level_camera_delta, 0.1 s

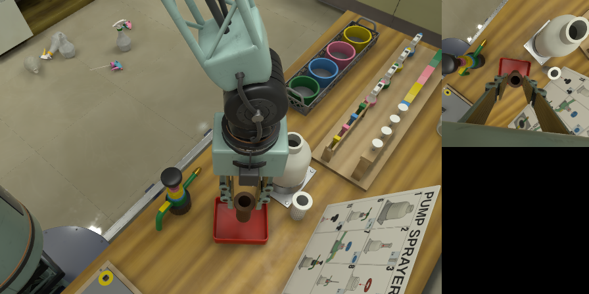R 37 690 331, 0 100 0, 100 0 -4, 45. Base. Camera 1597, -2 83 56, 100 2 0

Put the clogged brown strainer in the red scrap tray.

R500504500500500500495
